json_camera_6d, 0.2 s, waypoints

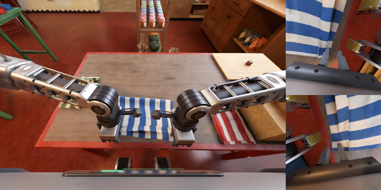R 122 171 412, -1 71 71, 3 -71 71, 26. L -101 162 419, 0 71 70, -3 70 -71, 26. Base. Head 0 54. Camera 1255, 0 -58 -81
{"right": {"position": [0.122, 0.171, 0.412], "rotation": [-1.000, -0.025, 0.013, 0.027, -0.705, 0.708], "gripper": 0.026}, "left": {"position": [-0.101, 0.162, 0.419], "rotation": [1.000, 0.021, -0.015, -0.025, 0.701, -0.713], "gripper": 0.026}, "base": [0.000, 0.000, 0.000], "head": [0.000, 0.948]}

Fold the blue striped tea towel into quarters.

{"right": {"position": [0.122, 0.174, 0.406], "rotation": [-1.000, -0.027, 0.013, 0.028, -0.700, 0.713], "gripper": 0.026}, "left": {"position": [-0.101, 0.165, 0.413], "rotation": [1.000, 0.021, -0.015, -0.025, 0.698, -0.715], "gripper": 0.026}, "base": [0.000, 0.000, 0.000], "head": [0.001, 0.946]}
